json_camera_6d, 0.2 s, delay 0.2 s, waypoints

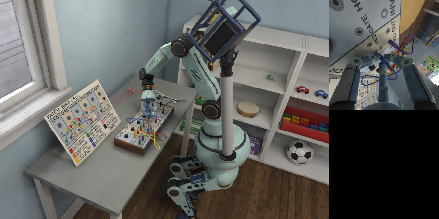R -92 36 1589, 7 99 -15, 20 -16 -97, 12, tips 0 -19 148, 10 2 146, -12 3 146. Base. Camera 1787, 7 -81 -58
{"arm": {"position": [-0.092, 0.036, 1.589], "rotation": [0.976, -0.042, 0.213, 0.204, -0.160, -0.966], "gripper": 0.012, "thumb": [0.000, -0.019, 0.148], "index": [0.010, 0.002, 0.146], "middle": [-0.012, 0.003, 0.146]}, "base": [0.000, 0.000, 0.000]}

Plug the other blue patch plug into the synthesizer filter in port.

{"arm": {"position": [-0.092, 0.038, 1.592], "rotation": [0.976, -0.041, 0.213, 0.204, -0.159, -0.966], "gripper": 0.000, "thumb": [0.000, -0.018, 0.147], "index": [-0.006, -0.002, 0.137], "middle": [0.005, -0.002, 0.138]}, "base": [0.000, 0.000, 0.000]}
